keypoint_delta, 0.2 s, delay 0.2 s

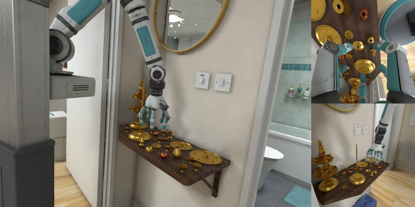R 14 244 890, 1 99 17, -90 -7 44, 89, tips 0 -53 147, 50 -17 147, 31 42 147, -31 42 147, -50 -17 147. Base. Camera 384, 1 16 99, 100 -9 0

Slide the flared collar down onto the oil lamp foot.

R500524500505501498497501502t500500500i500500500m501500500r499500500l500500500 B500500500
